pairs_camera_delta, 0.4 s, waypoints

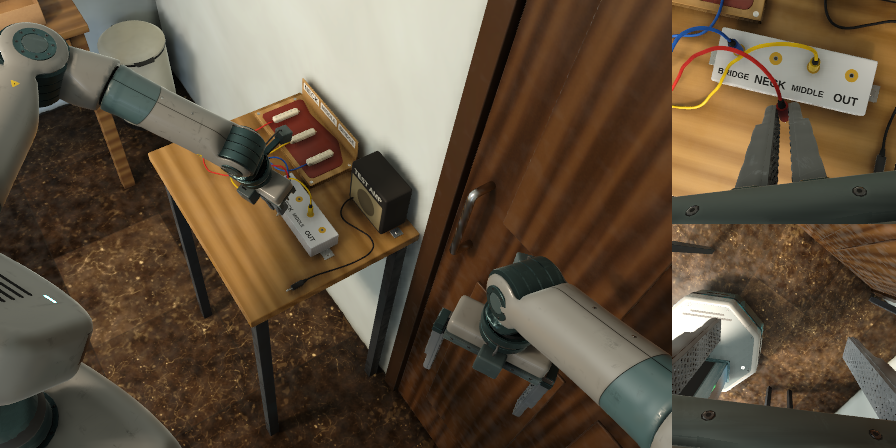R 200 227 908, -4 58 81, 87 42 -25, 128. L -120 -38 1303, 16 33 93, 80 50 -32, 11. Base. Camera 1135, 4 -58 -81

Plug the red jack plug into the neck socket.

R: position x=+0 y=+0 z=+0 | L: position x=+19 y=-26 z=+30 rotation rx=+12.0 ry=+22.7 rz=+8.4 grip=-10 | base forward=+0 left=+0 turn_left=+0.0
